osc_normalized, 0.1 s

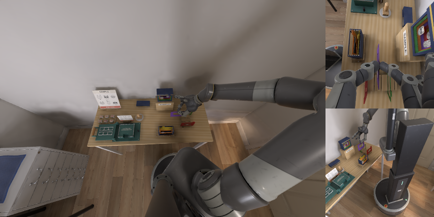R 360 346 233, -27 42 -86, 77 64 7, 0, tips 0 -12 175, 30 107 171, 0 8 177, -30 102 173. Base. Head 40 61. Camera -9 199 938, 37 31 -87, 64 -77 0

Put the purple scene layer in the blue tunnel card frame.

[-0.151, 0.005, -0.002, 0.000, 0.000, 0.000, 1.00, 0.000, 0.000, 0.000, 0.000, 0.000, 0.000, 0.000, 0.000, 0.000, 0.000, -0.004, 0.007, 0.000, 0.000, 0.000, 0.000, 0.000]
